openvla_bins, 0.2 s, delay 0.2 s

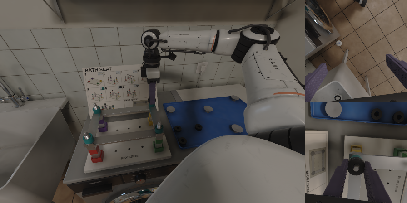R -3 -12 572, 0 80 60, 10 60 -79, 34. L -404 205 119, 0 80 60, -27 58 -77, 128. Base. Head -46 37. Camera 521, 0 -80 -60

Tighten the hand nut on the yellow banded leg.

128 128 128 128 142 139 57 128 128 128 128 128 128 255 128 128 128 128 128
